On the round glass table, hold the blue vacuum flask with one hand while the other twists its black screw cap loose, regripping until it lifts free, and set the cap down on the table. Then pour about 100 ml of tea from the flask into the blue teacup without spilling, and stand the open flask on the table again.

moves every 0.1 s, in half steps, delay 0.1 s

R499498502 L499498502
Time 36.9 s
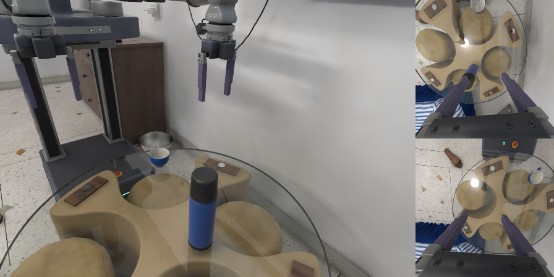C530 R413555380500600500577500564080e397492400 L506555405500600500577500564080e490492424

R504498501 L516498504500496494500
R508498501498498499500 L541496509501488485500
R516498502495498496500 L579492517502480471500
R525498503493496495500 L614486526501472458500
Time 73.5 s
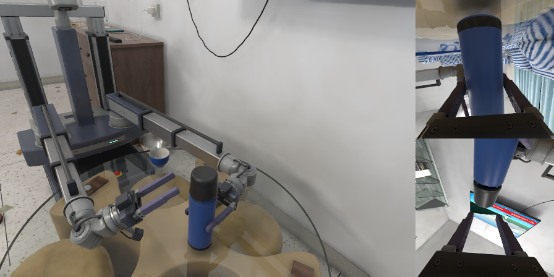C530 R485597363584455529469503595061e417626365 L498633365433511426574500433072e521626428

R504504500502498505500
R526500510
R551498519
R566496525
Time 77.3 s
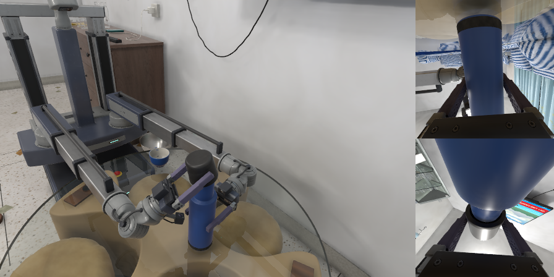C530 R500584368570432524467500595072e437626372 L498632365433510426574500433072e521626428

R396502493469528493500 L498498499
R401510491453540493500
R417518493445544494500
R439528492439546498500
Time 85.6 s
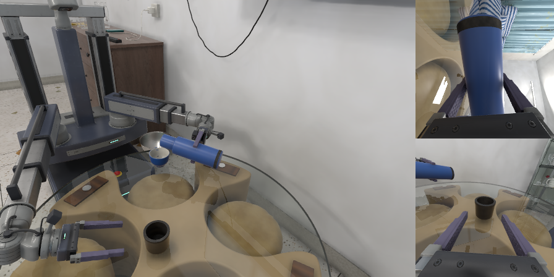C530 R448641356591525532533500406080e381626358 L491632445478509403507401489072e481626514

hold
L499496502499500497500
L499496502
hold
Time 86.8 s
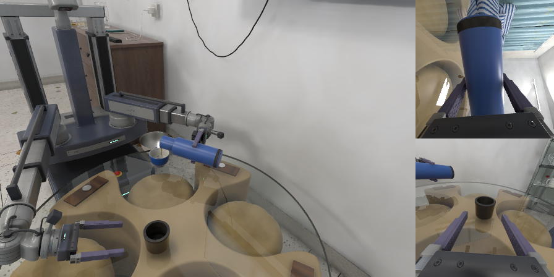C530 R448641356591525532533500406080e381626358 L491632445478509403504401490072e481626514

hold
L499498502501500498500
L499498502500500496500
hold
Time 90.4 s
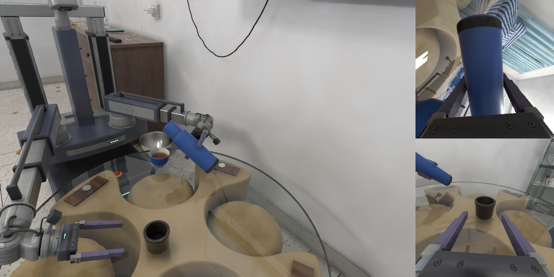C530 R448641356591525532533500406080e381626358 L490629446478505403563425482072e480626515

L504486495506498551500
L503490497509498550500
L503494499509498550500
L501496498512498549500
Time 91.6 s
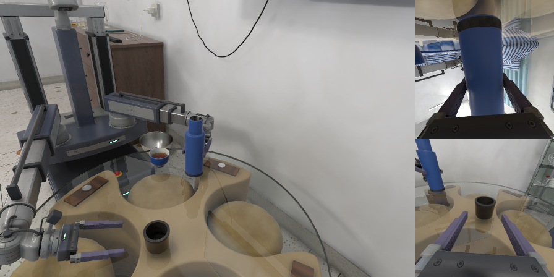C530 R448641356591525532533500406080e381626358 L491632445478510403598500478072e481626514

hold
hold
hold
hold
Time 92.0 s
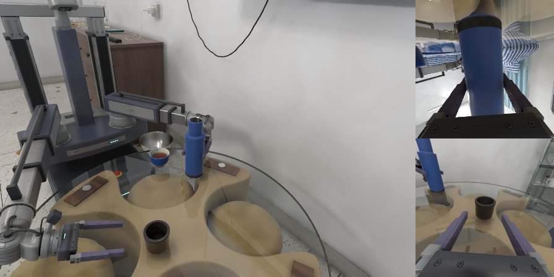C530 R448641356591525532533500406080e381626358 L491632445478511403598500478072e481626514

hold
hold
hold
L499500502500500500510
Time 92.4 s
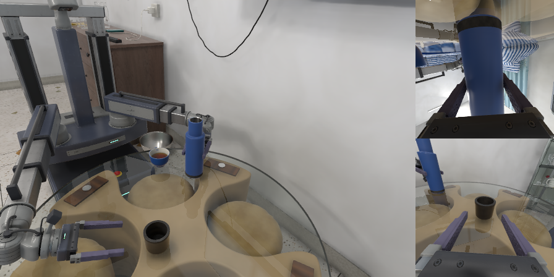C530 R448641356591525532533500406080e381626358 L491632445478511403598500478072e481626514

hold
hold
hold
hold
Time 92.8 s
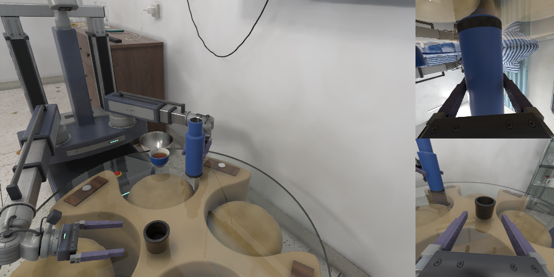C530 R448641356591525532533500406080e381626358 L491632445478511403598500478072e481626514

hold
hold
hold
L500500500
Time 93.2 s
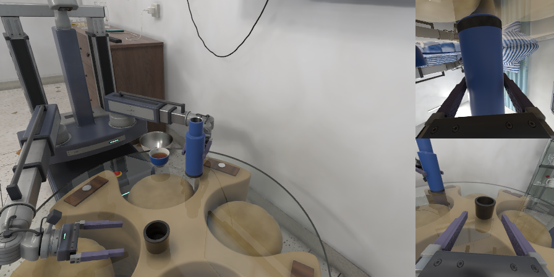C530 R448641356591525532533500406080e381626358 L491632445478511403598500478080e481626514

hold
L501498503
L503498516
L508498535
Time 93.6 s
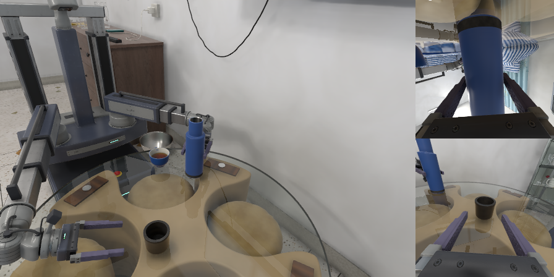C530 R448641356591525532533500406080e381626358 L491633446478511403598500478080e481626515

L512498558
L517498575
L518498584
L517500579
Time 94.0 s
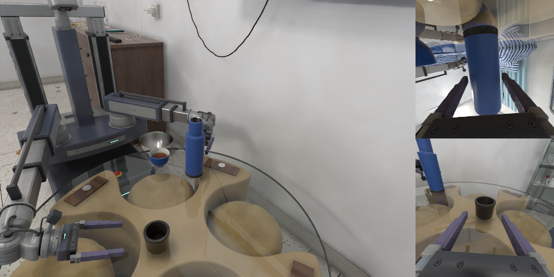C530 R448641356591525532533500406080e381626358 L494632457478511403598500478080e483626526

L512500564
L510498547
L505498526
hold
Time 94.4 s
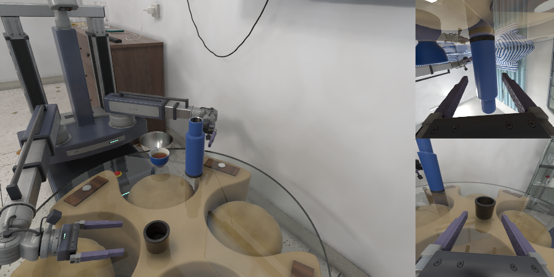C530 R448641356591525532533500406080e381626358 L496632470478511403598500478080e485626534

hold
hold
hold
hold
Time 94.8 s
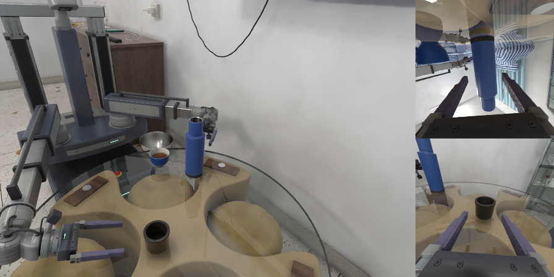C530 R448641356591525532533500406080e381626358 L496633470478511403598500478080e485626534

hold
hold
hold
hold
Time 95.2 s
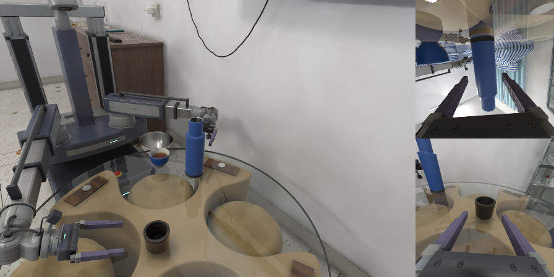C530 R448641356591525532533500406080e381626358 L496633470478511403598500478080e485626534

hold
hold
hold
hold
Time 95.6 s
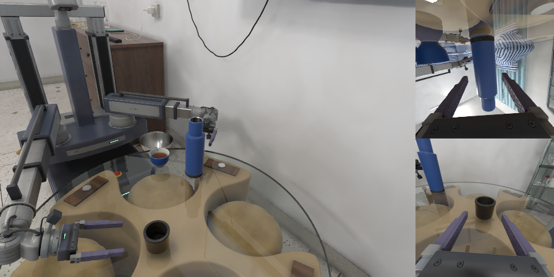C530 R448641356591525532533500406080e381626358 L496633470478511403598500478080e485626534

hold
hold
hold
hold
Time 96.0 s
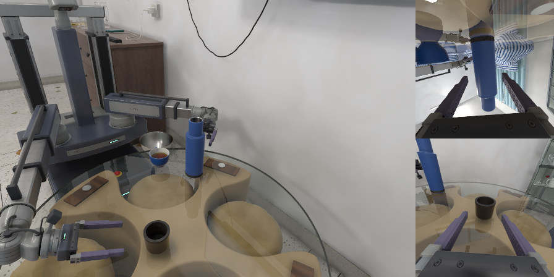C530 R448641356591525532533500406080e381626358 L496633470478511403598500478080e485626534

done
